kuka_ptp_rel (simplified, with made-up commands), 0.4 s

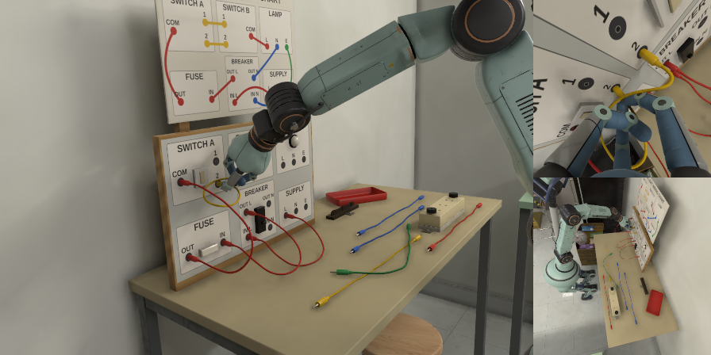R joints -26 6 98 121 -29 63, 599 178 219, 76 -3 -65, -65 -9 -76, 15, tips 0 28 101, 7 6 142, -8 5 142. Torso joints 92. Base. Camera -84 804 425, 65 -73 -21, -75 -66 -6

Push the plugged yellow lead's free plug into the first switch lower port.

PTP_REL {A1 -0.53, A2 -1.25, A3 2.41, A4 -2.34, A5 0.17, A6 2.78}
GRIP(10.8)
SET_index({index_x 0.5, index_y 2.1, index_z 0.9})
SET_middle({middle_x -0.7, middle_y 1.8, middle_z 1.1})
